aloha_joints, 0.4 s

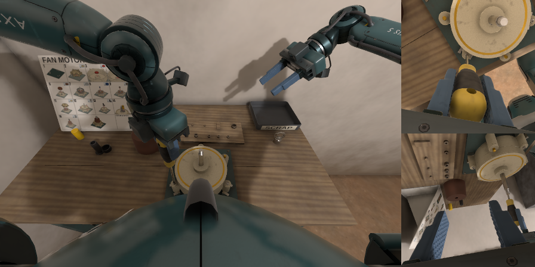R joints 100 49 -97 72 -35 87 97, 507 -205 255, -20 72 -66, -97 -26 1, 52. L joints 131 29 -113 128 -61 68 44, 303 74 214, 0 -3 -100, -67 -75 2, 31. Torso joints 386. Base. Head 0 49. Camera 107 0 491, 66 0 -75, 0 -100 0
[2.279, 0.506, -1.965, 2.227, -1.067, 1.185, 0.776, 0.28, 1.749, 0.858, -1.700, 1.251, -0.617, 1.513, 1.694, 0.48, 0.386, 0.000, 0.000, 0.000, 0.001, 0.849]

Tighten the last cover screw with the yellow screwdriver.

[2.133, 0.530, -1.840, 2.226, -1.146, 1.276, -0.130, 0.00, 1.749, 0.854, -1.700, 1.245, -0.616, 1.516, 1.693, 0.48, 0.385, 0.000, 0.000, 0.000, 0.002, 0.849]
